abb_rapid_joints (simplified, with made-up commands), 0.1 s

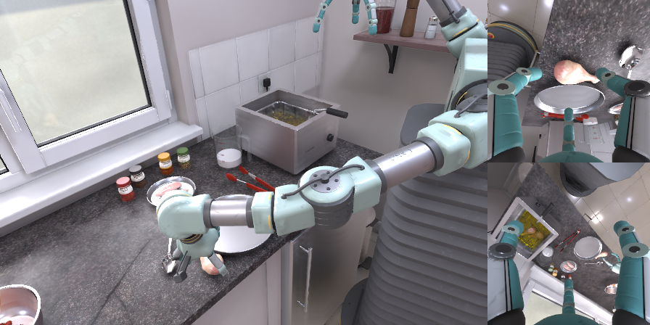R joints 139 4 -92 72 -93 134 114, 383 34 1434, 0 0 -100, 0 100 0, 142, tips 0 -82 147, 71 41 147, -71 41 147. L joints 72 53 -69 34 -112 105 -16, 549 532 977, 9 -37 -93, 77 61 -16, 93, tips 0 55 147, 48 -27 146, -47 -27 147. Torso joints 476. Camera 166 945 1613, 44 -71 -55, -87 -49 -6
T_ROB_R: MoveAbsJ [139.0,4.3,-91.9,71.8,-92.6,133.6,114.0], v10, fine, tool0;
T_ROB_R: g_MoveTo 142.1;
T_ROB_R: Set_thumb [0.0,-81.8,146.7];
T_ROB_R: Set_index [70.7,40.8,146.7];
T_ROB_R: Set_middle [-70.7,40.8,146.7];
T_ROB_L: MoveAbsJ [71.6,52.8,-69.4,33.7,-111.8,104.8,-15.5], v10, fine, tool0;
T_ROB_L: g_MoveTo 93.2;
T_ROB_L: Set_thumb [0.0,54.6,146.7];
T_ROB_L: Set_index [47.5,-26.9,146.3];
T_ROB_L: Set_middle [-47.3,-27.3,146.5];
Set_torso [475.8];

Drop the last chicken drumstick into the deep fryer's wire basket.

T_ROB_R: MoveAbsJ [139.0,4.3,-91.8,71.9,-92.6,133.6,114.0], v10, fine, tool0;
T_ROB_L: MoveAbsJ [70.8,51.9,-69.2,31.5,-111.4,103.7,-16.5], v100, fine, tool0;
T_ROB_L: g_MoveTo 93.3;
T_ROB_L: Set_thumb [0.0,54.5,146.7];
T_ROB_L: Set_index [47.8,-27.1,146.3];
T_ROB_L: Set_middle [-47.2,-27.2,146.5];
